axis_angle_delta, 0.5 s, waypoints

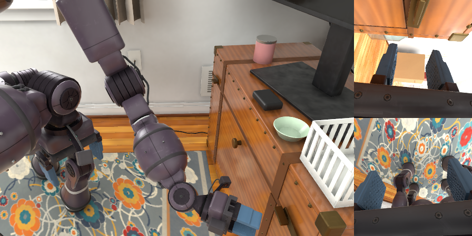R 537 55 601, 0 0 -100, 0 -100 0, 94. L 856 289 451, 94 34 -7, 12 -11 99, 45. Camera 987 -113 1027, -55 60 -58, 73 68 0

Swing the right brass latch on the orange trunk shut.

right position: 0.0 0.0 0.0
left position: 2.6 5.5 0.3; rotation: 0.62 0.73 0.26 1.3; gripper: 2.6
